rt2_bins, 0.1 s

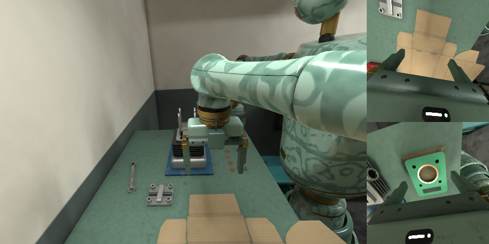R 342 -218 50, -1 0 -100, -99 -15 1, 110. L 398 300 183, 0 -1 -100, -99 -15 0, 110. Base. Camera 380 678 458, 20 -90 -38, -98 -19 -6

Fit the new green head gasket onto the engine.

0 128 127 125 128 128 128 0 128 128 128 128 128 128 0 128 128 128
